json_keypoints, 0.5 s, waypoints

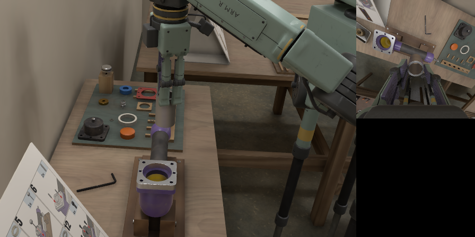R 638 46 266, -1 -1 -100, 0 -100 1, 39. Camera 898 758 666, -32 -79 -52, -94 34 6
{"arm": {"points": [638.9, 46.9, 386.2, 638.3, 75.8, 266.0, 638.3, 16.5, 266.4]}}

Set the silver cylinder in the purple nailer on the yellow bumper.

{"arm": {"points": [687.3, 155.7, 380.0, 687.5, 181.1, 260.0, 687.5, 130.5, 260.0]}}
